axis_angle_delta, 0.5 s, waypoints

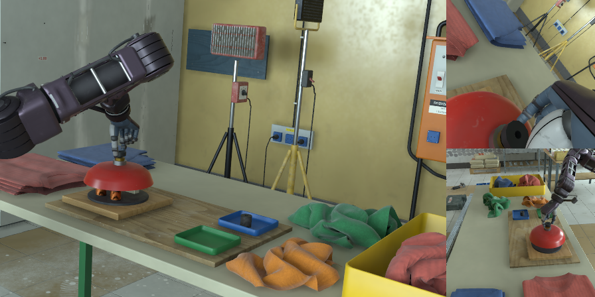R 536 -26 157, 0 -1 -100, 94 33 -1, 22, tips 12 15 104, 12 63 105, 6 37 57, -8 34 51, -18 33 46. Base. Camera -644 -1062 505, 84 51 -20, 53 -84 7

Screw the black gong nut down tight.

position: 0.2 -0.1 0.0; rotation: 0.00 0.01 1.00 51.3; gripper: 2.3; thumb: 0.0 0.0 0.0; index: 0.0 0.0 0.0; middle: -0.1 0.0 0.5; ring: 0.0 0.0 0.2; little: 0.0 0.1 0.3
base: 0.0 0.0 0.0
